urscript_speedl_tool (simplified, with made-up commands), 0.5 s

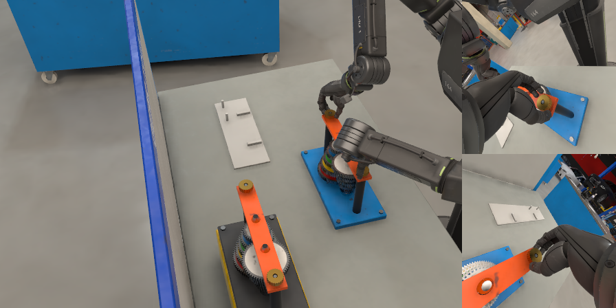R 203 873 1040, 0 100 0, -67 0 74, 22, tips 10 21 104, 19 57 106, 4 55 105, -8 36 47, -18 35 43. L 247 872 824, 0 100 0, -39 0 -92, 36, tips 13 -15 104, 20 -64 105, 5 -64 105, -8 -34 55, -18 -33 50. Base. Camera 1047, -6 70 72, 100 8 0

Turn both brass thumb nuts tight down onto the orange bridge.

right: speedl(in_tool([0.000, -0.003, 0.000, 0.02, -0.01, -1.85]), a=5)
right: rq_move(148)
right: set_thumb([-0.004, -0.025, 0.003])
right: set_index([0.002, 0.021, 0.002])
right: set_middle([-0.001, 0.021, 0.003])
right: set_ring([0.000, 0.000, 0.000])
right: set_little([-0.001, 0.000, 0.002])
left: speedl(in_tool([0.002, 0.001, 0.001, 0.00, 0.00, -1.55]), a=5)
left: rq_move(141)
left: set_thumb([0.000, 0.014, 0.001])
left: set_index([0.000, -0.006, 0.000])
left: set_middle([0.000, -0.006, 0.000])
left: set_ring([0.000, 0.000, 0.003])
left: set_little([0.000, 0.000, 0.000])
set_base([0.001, 0.000, 0.000])
